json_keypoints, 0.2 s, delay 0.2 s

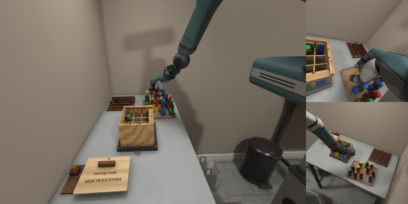R 403 487 951, -8 14 -99, 75 66 3, 14, tips 15 26 124, 15 68 126, 6 43 74. Base. Camera -320 537 1254, 91 -5 -42, -6 -100 -1
{"arm": {"points": [412.3, 469.8, 1069.9, 390.0, 475.6, 950.9, 415.6, 498.0, 952.1], "thumb": [14.6, 26.4, 124.3], "index": [15.5, 67.9, 125.6], "middle": [6.1, 43.0, 73.9]}, "base": [0.0, 0.0, 0.000]}

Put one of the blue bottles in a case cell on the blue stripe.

{"arm": {"points": [457.8, 426.7, 1058.3, 445.1, 415.4, 938.3, 469.1, 439.4, 938.3], "thumb": [14.8, 26.3, 124.2], "index": [14.5, 67.6, 124.8], "middle": [6.0, 43.2, 73.4]}}
